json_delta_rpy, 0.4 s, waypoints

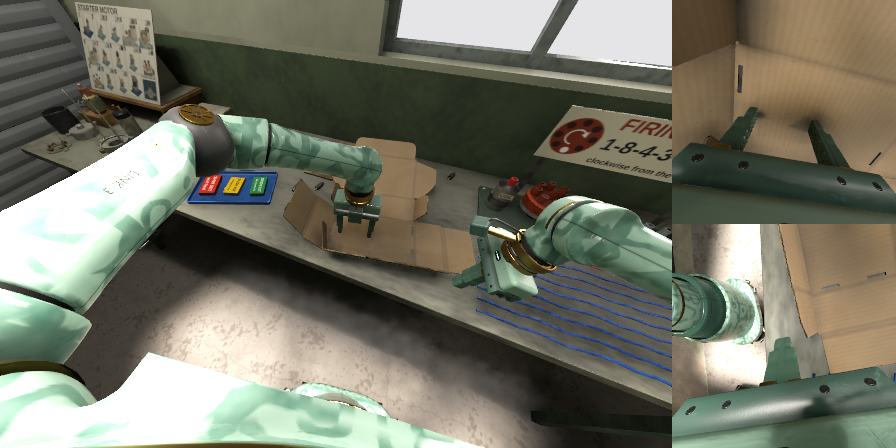R 395 -190 81, 0 34 -94, 100 0 0, 0. L 528 46 15, -5 0 -100, 1 -100 0, 70. Base. Camera 152 16 510, 61 13 -78, 22 -98 0

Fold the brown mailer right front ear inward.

{"right": {"position": {"x": 4.0, "y": 14.8, "z": -42.7}, "rotation": {"roll": 0.1, "pitch": 0.1, "yaw": 0.0}, "grip": 0.02}, "left": {"position": {"x": -0.2, "y": 0.9, "z": -11.3}, "rotation": {"roll": -0.3, "pitch": 0.6, "yaw": -0.2}}, "base": {"forward": 0.1, "left": -0.1, "turn_left": 0.0}}
